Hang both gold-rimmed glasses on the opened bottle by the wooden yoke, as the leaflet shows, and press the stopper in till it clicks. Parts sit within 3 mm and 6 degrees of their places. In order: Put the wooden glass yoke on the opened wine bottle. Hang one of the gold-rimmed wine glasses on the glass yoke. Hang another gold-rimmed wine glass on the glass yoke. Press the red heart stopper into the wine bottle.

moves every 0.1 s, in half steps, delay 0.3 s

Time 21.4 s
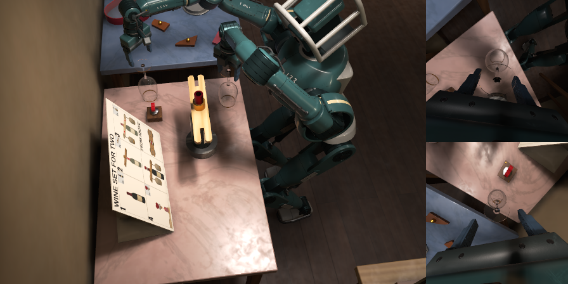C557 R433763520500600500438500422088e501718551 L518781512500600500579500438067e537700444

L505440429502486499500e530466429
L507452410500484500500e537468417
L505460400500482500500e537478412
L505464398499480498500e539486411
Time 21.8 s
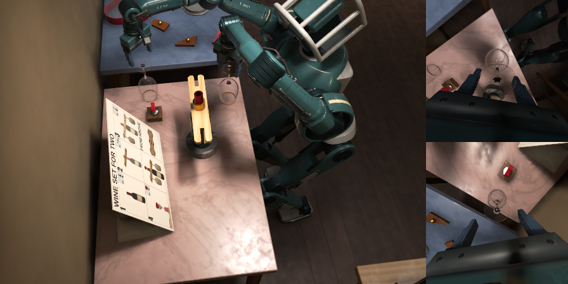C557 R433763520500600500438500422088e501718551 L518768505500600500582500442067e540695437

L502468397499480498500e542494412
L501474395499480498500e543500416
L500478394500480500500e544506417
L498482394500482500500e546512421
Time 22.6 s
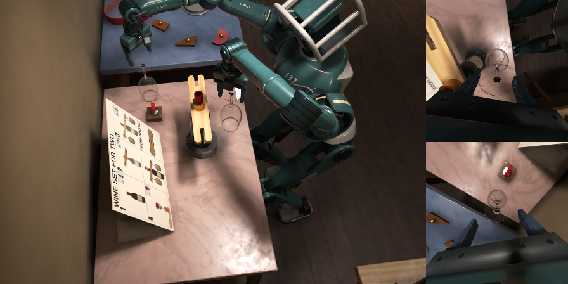C557 R433763520500600500438500422088e501718551 L518755460500600501595500468067e559691399

L495490392499480498500e532548433
L488494393499480498500
L469504403498476501500
L449514416498472501500
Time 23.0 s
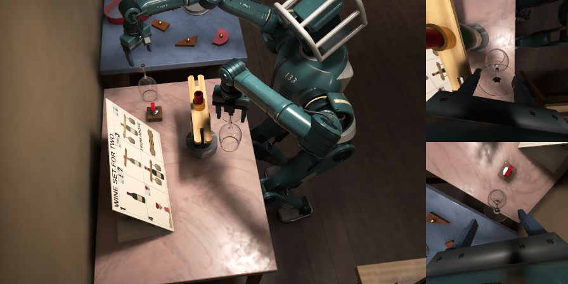C557 R433763520500600500438500422088e501718551 L517753436500600501598500482067e569698383

L431526446497474499500
L421536479497478499500e450500522
L434532499498484501500e453494527
L455520506500490500500
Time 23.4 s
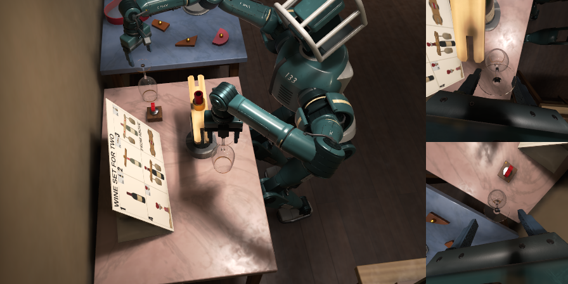C557 R433763520500600500438500422088e501718551 L508754416500600501600500501067e572706374

L478510505
L490504503
L498498501499500503500
hold
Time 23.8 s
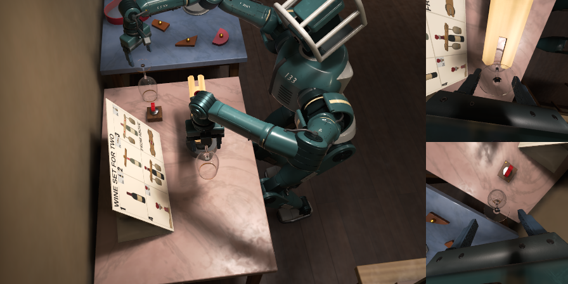C557 R433763520500600500438500422088e501718551 L496760416501600500599499512067e563706378

hold
L495508512
L493514524
L492512536499498498500
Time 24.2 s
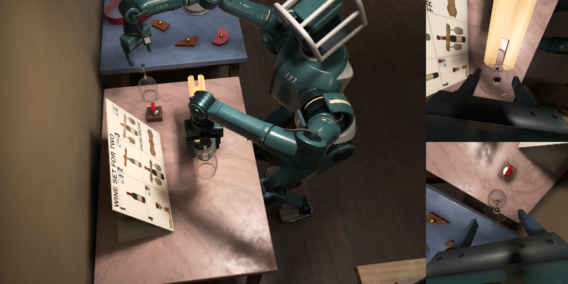C557 R433763520500600500438500422088e501718551 L496760416500600500599500512067e562706378

L493506542
L494502544
L494502544
L495502537
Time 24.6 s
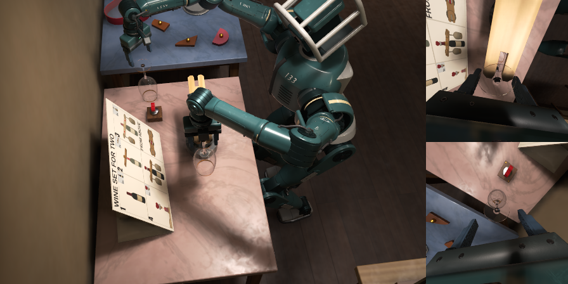C557 R433763520500600500438500422088e501718551 L494763422501600500599499513067e559706381

L497500524e491490516
L499498512
L500498504
hold
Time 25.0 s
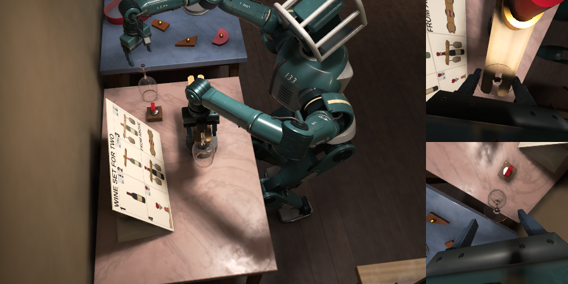C557 R433763520500600500438500422088e501718551 L493763431501600500599499513067e554704385

hold
L500502500
hold
L500506500
L501508502
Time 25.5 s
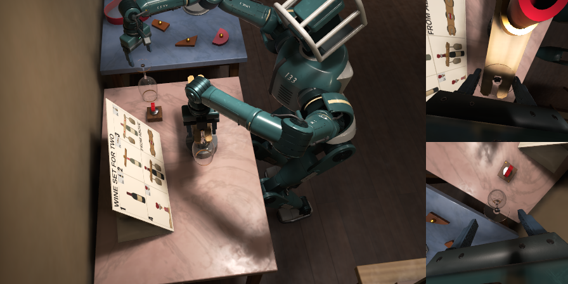C557 R433763520500600500438500422088e501718551 L493763432501600500599500513067e554703386

hold
L500500500
hold
hold
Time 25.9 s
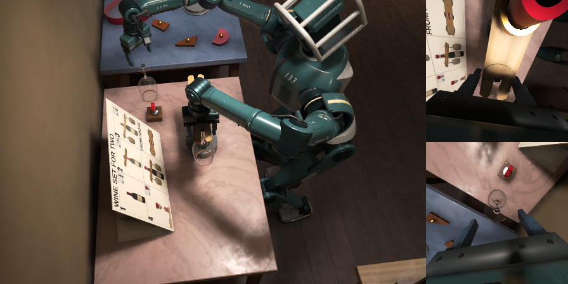C557 R433763520500600500438500422088e501718551 L493765432501600500599500512067e554704386

R499518503 L500500500500500500519
R499540503
R499556503e492524523
R499560503e490530524 L500496500
R501552502 L500482500
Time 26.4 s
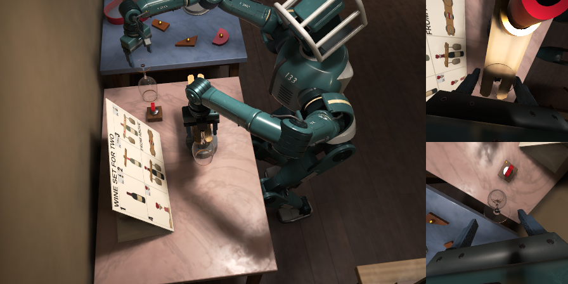C557 R433766520500600500438500422088e500718552 L493765432500600500599500512076e554704386

R500536500 L501464497
R500518500 L508454489
L515452476
L528464455
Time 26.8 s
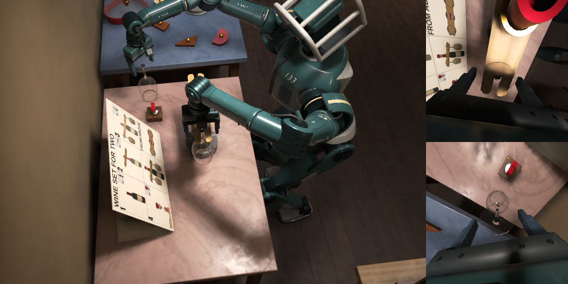C557 R433778520500600500438500422088e499724556 L493762432501600500599499513086e554704386

L541482437e554506460
L549488426e563514453
L552488423e564522450
L548490425e560526455
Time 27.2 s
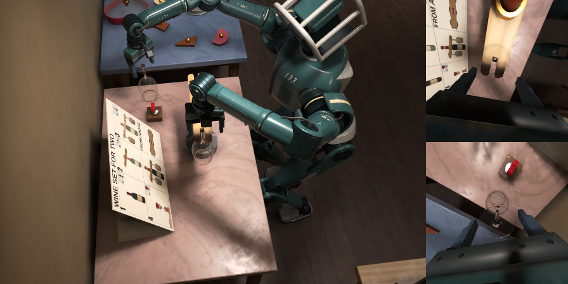C557 R433779521500600500438500422088e499725556 L498753424500600500599500513086e559702383

L544492434502502499500e553526463
L533494451
L520496469
L509498486
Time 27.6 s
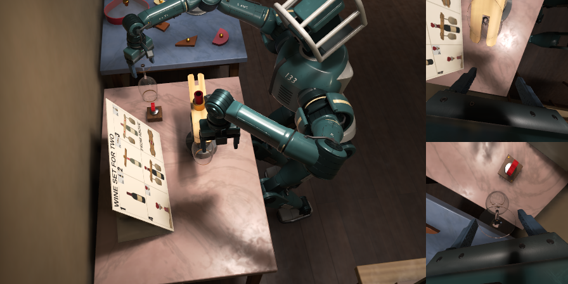C557 R433779520500600500438500422088e499725556 L509751407500600500599500513086e573707373

hold
hold
R500500500500500500474
hold
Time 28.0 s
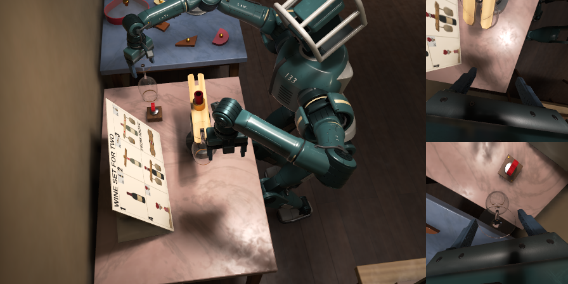C557 R433779520500600500438500422088e499725556 L513750401500600500599500512086e579710369

hold
hold
hold
hold
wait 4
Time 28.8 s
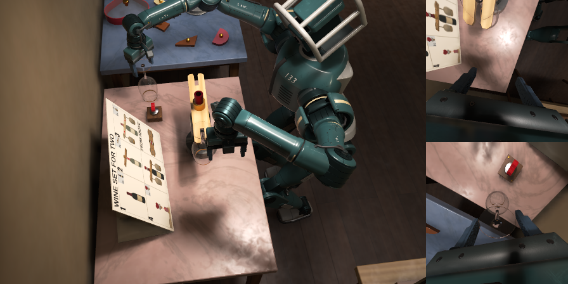C557 R433779520500600500438500422073e499725556 L512750401500600500599499512086e579710369

R500496500
R502480499500500500494
R505460497500502500500
R520440491500510500500
R540430486500518500500
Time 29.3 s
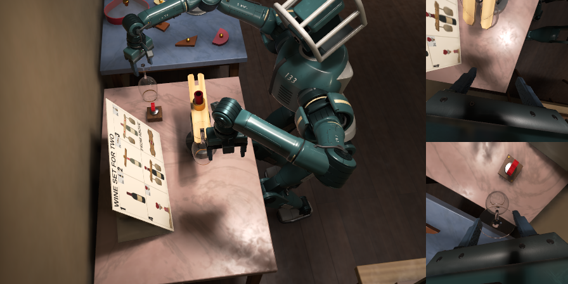C557 R433779520500600500438500422067e499725556 L512750401501600500599499512086e579710369

R558436478500526500500
R574450472500532500500e533448528
R581464468500536500500e535450527
R584472467499536498500e533458523
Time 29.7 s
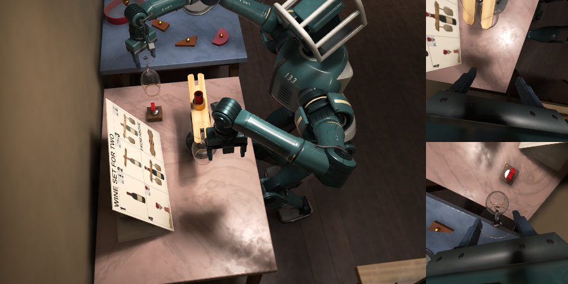C557 R439766518500600500430500428067e501718557 L512750401501600500599499512086e579710369

R585478464499536498500e532464517
R585484464499536498500e532466513
R587492463499534498500
R584498462500534500500
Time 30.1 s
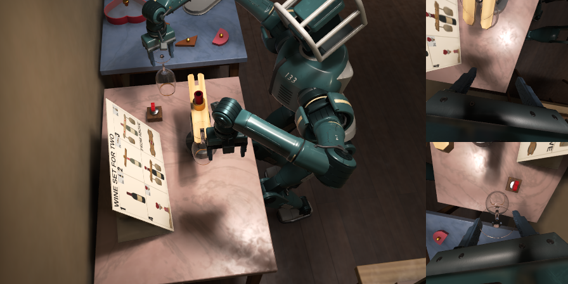C557 R457758511500600500414500449067e509708563 L512750401501600500599499512086e579710369

R579504465500532500500
R571508467499530498500
R550508475501522497500
R530506484502514499500
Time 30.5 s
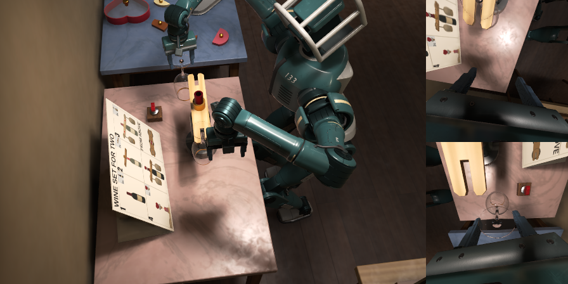C557 R476757502499600500404499474067e515701565 L512750401501600500599499512086e579710369

R514504492
hold
hold
R500500500
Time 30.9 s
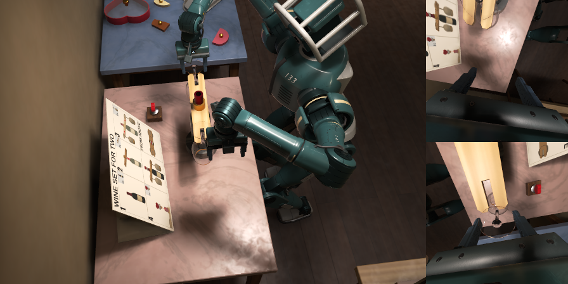C557 R486759497500600500401500488067e518697564 L512750401501600500599499512086e579710369

R501500497
R501502486e502494487
R504504473e498494476
R503506462e495496469
R504506457
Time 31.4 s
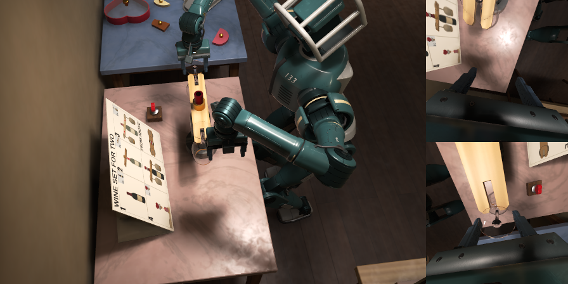C557 R486759497500600500401500488067e518697564 L512750401500600500599499512086e579710369

R506506456
R506504456498502501500
R504502464
R502502474
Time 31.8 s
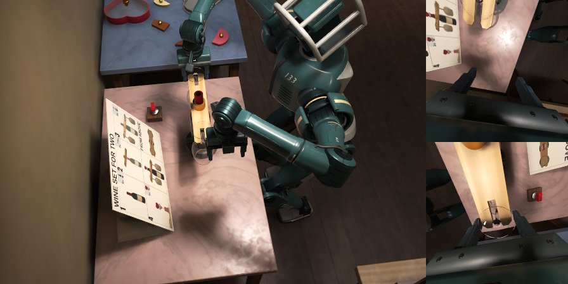C557 R487760488500600501401500488067e517696557 L512750401500600500599499512086e579710369

R502502487
hold
R500498500 L500500500
hold
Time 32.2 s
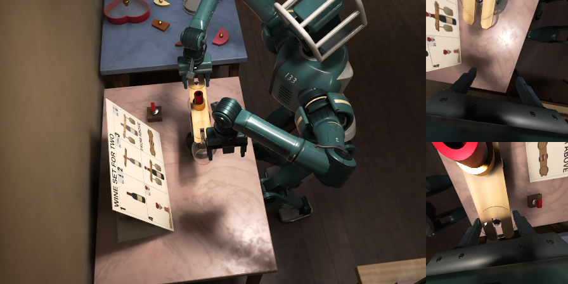C557 R488761481500600500401500489067e516696550 L512750401500600500599499512086e579710369

hold
R500502500
R499504498
R499508498
R500510500
R503508501
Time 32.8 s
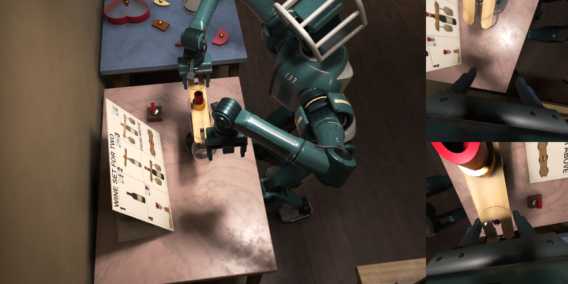C557 R488761481500600500401500489067e516697550 L512750401500600500599499512086e579710369

hold
R500500500
hold
R500500500500500500519
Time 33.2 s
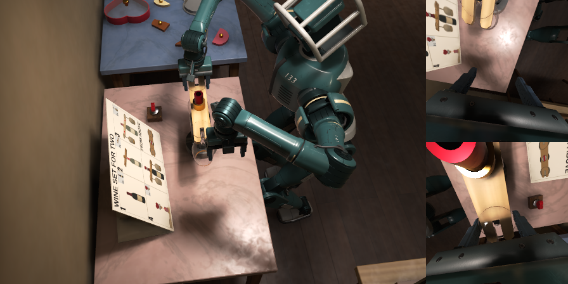C557 R488763481500600500401500489067e515697550 L512750401500600500599499512086e579710369

hold
hold
hold
hold
hold
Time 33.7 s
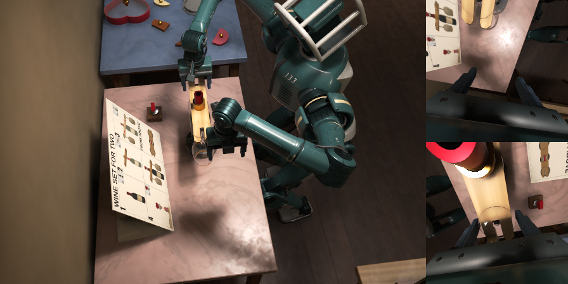C557 R488763481500600500401500489081e515697550 L512750401500600500599499512086e579710369

R500496500
R500480500
R496460500e512488496
R481446503e511490494
R463442506e502498490
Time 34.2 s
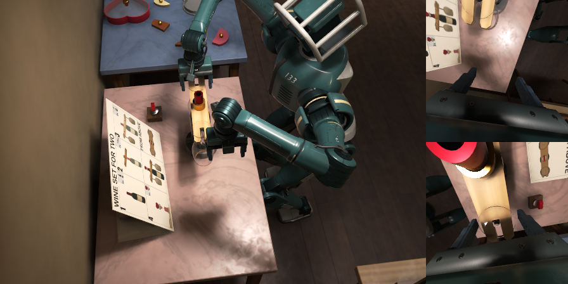C557 R488762481500600500401500489086e515697550 L512750401500600500599499512086e579710369

R434452512e490510485
R413470519e477520478
R403500522e467532477
R404528524e463540477
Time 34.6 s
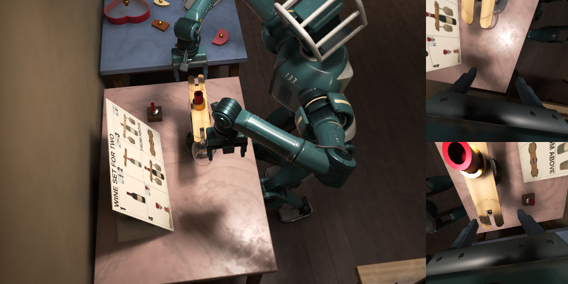C557 R482750482500600499401500489086e517695549 L512750401500600500599500512086e579710369

R412556522
R423574521501498502500
R437588518
R453596514
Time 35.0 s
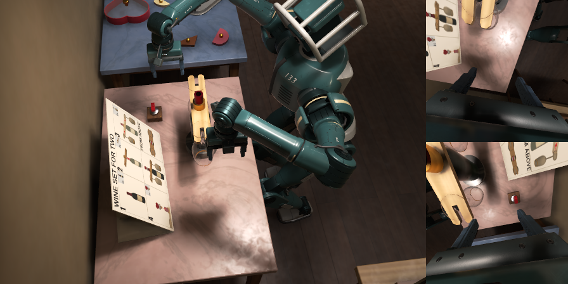C557 R461752487501600500401501489086e511702544 L512750401500600500599500512086e579710369

R464602513
R472604511e471558509
R475600509e474556507
R477590508e481548499
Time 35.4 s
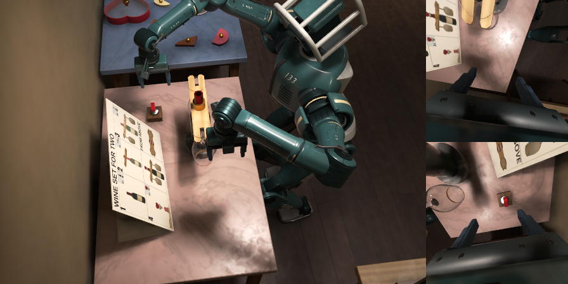C557 R448772491501600500401501488086e503714542 L512750401500600500599500512086e579710369

R483566507
R490542503
R496518502
R498506501
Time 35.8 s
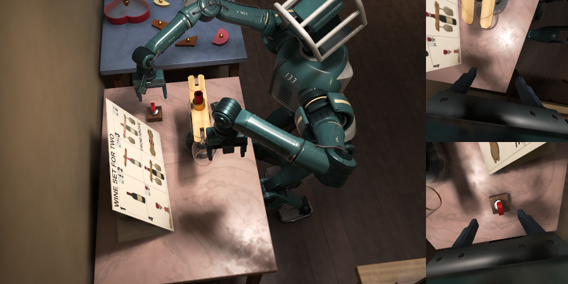C557 R443793493500600500401501488086e497725543 L512750401500600500599500512086e579710369

R500500500
hold
R500502500500500500460
R496514502500500500460
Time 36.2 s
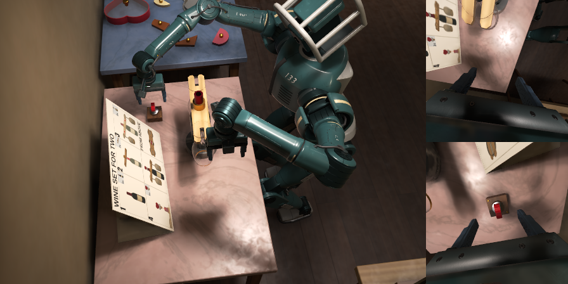C557 R441797493500600500401500488086e496729543 L512750401500600500599500512086e579710369

R495532503500500500460
R496544502
R498550501
R500542500500500500460
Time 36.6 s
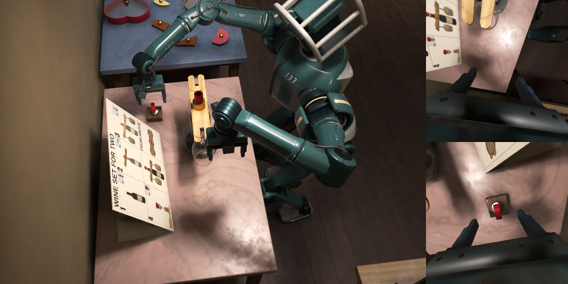C557 R441799494500600500401500488086e496729543 L512750401500600500599500512086e579710369

R502530499500500500465e494524506
R500514500
hold
hold
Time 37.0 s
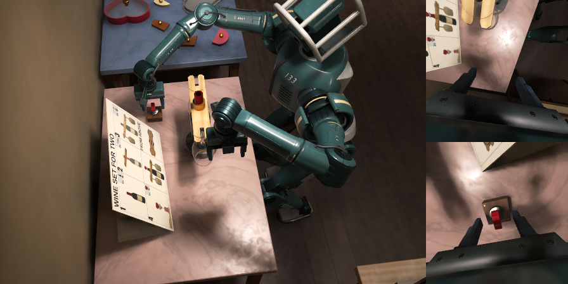C557 R441809494500600500401500488062e495735542 L512750401500600500599499512086e579710369

hold
R500500500500500500460
hold
hold
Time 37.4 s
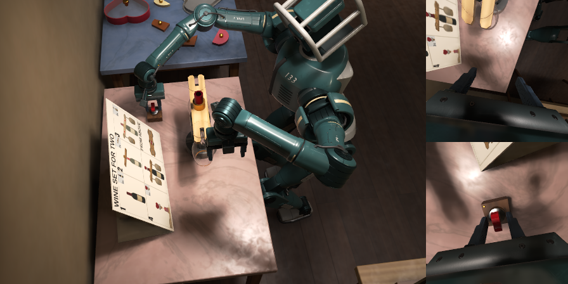C557 R441810494500600500401500488040e494737543 L512750401500600500599499512086e579710369

hold
hold
hold
R502496499
